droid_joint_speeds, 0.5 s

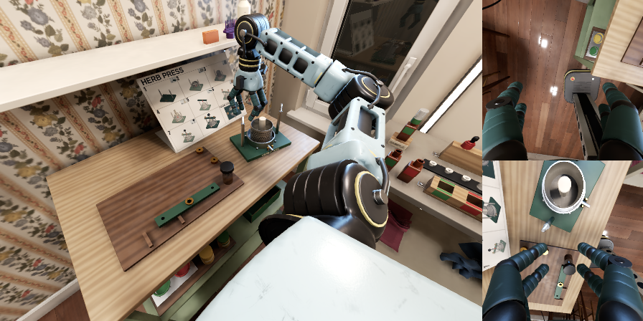R joints 129 92 -110 93 -87 107 4, 384 -521 215, 1 6 -100, -100 3 -1, 43, tips 19 -30 131, 19 29 131, -19 30 131, -19 -30 131. L joints 113 65 -90 120 -71 103 -33, 387 239 246, 0 0 -100, 0 -100 0, 112, tips 19 66 131, 19 -66 131, -19 -66 131, -19 66 131. Torso joints 649. Base. Head -56 47. Camera 97 -67 549, 38 -57 -73, -83 -56 0

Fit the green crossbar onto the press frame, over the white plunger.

[-0.11, -0.23, 0.02, 0.54, 0.23, -0.22, 0.92, 0.61, 0.000, 0.000, 0.000, 0.000, 0.000, 0.000, 0.000, 0.000, 0.000, 0.000, 0.000, 0.000, 0.00, 0.00, 0.00, 0.00, 0.00, 0.00, 0.00, 0.00, 0.000, 0.000, 0.000, 0.000, 0.000, 0.000, 0.000, 0.000, 0.000, 0.000, 0.000, 0.000, 0.002, 0.000, 0.000, 0.000, 0.00, 0.00]
